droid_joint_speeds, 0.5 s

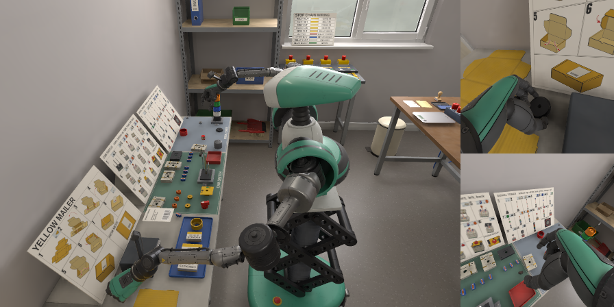R joints 36 108 -12 123 77 -69 92, 481 -400 321, 30 24 -92, 62 -78 0, 43, tips 15 7 124, 15 86 125, 6 44 74, -10 40 66, -21 39 60. L joints 75 63 -85 72 58 -34 75, 650 444 29, 25 -30 -92, -77 -64 0, 28, tips 15 -17 124, 15 -77 125, 6 -44 69, -10 -41 61, -21 -40 55. Torso joints 217. Base. Camera 229 984 942, 8 -83 -55, -100 -9 -1

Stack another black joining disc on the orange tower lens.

[-0.01, -0.01, 0.01, 0.00, 0.00, 0.00, 0.00, 0.56, 0.000, 0.000, 0.000, 0.000, 0.000, 0.000, 0.000, 0.000, 0.000, 0.000, 0.000, 0.000, 0.000, 0.000, 0.000, 0.20, 0.55, 0.22, 0.72, 0.56, -0.31, -0.73, 0.86, 0.000, 0.000, 0.000, 0.000, 0.000, 0.000, 0.000, 0.000, 0.000, 0.000, 0.000, 0.000, 0.000, 0.000, 0.000, 0.000, 0.000, 0.000, 0.000]
